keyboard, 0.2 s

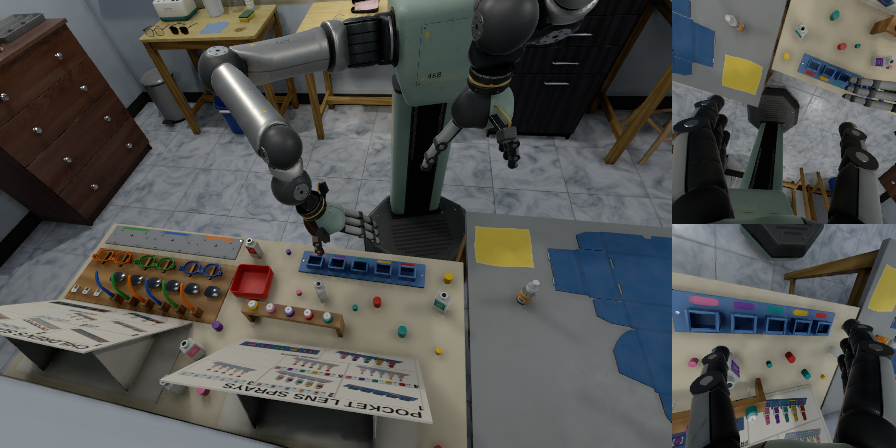R -53 659 443, 36 93 4, 93 -36 6, 126, tips 0 -75 145, 23 74 147, 0 74 147, -23 74 147. L 195 440 465, 0 100 0, -100 0 -6, 126, tips 0 76 145, 23 -74 147, 0 -74 147, -23 -74 147. Base. Camera 1557, -9 79 60, 99 12 0

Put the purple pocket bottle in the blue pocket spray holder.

R> a7 r7 s4 j5
